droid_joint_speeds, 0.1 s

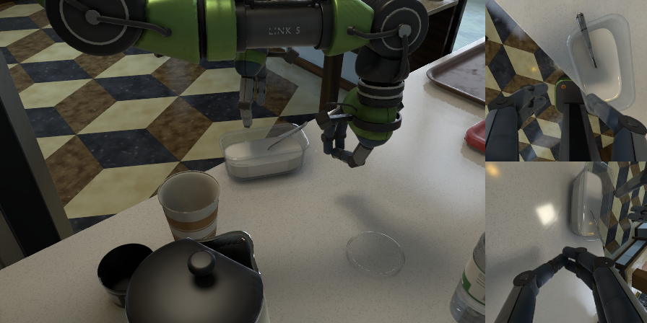R joints -14 34 54 -10 -88 -106, 608 -38 97, -30 41 -86, -41 76 51, 0, tips 0 -5 145, 12 3 146, -12 3 146. L joints -11 0 101 38 -94 102, 451 85 91, 0 3 -100, -7 -100 -3, 59, tips 0 39 146, 12 -35 147, -12 -38 147. Torso joints 836. Camera 544 -625 534, -12 77 -63, 99 14 -2

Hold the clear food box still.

[0.00, 0.00, 0.00, 0.00, 0.00, 0.00, 1.00, 0.000, 0.000, 0.000, 0.000, 0.000, 0.000, 0.000, 0.000, 0.000, 0.14, -0.24, 0.15, 0.27, 0.37, 0.22, 0.69, 0.000, -0.029, 0.001, 0.000, 0.000, 0.000, 0.000, 0.029, 0.000, 0.000]
